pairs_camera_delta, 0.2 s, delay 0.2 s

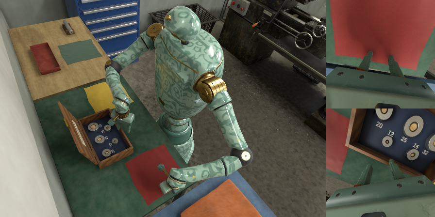R -215 111 1162, -9 69 72, -94 -29 16, 48. L 22 391 1059, -19 50 85, 84 -36 40, 45. Base. Camera 1077, 10 -63 -77

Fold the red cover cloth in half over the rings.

R: position x=+39 y=+22 z=-14 rotation rx=-0.4 ry=-11.3 rz=-13.4 grip=-3 | L: position x=+0 y=+0 z=+0 | base forward=+0 left=+0 turn_left=+0.0
